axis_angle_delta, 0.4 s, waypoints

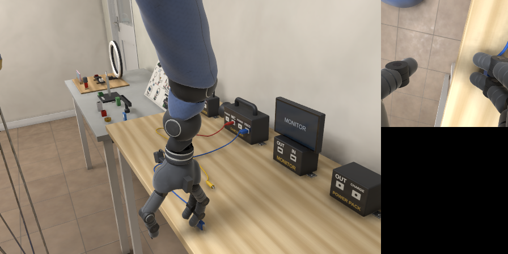R 166 -649 44, -2 16 -99, 89 -45 -9, 76, tips 0 -49 177, 15 48 178, -15 49 178. Base. Camera -352 -1015 558, 79 46 -40, 48 -87 -5

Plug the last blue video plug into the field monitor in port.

position: 0.5 -0.2 -0.7; rotation: -1.00 -0.09 0.02 2.2; gripper: 7.5; thumb: 0.0 0.0 0.0; index: 0.0 0.0 0.0; middle: 0.0 0.0 0.0
base: 0.0 0.0 0.0
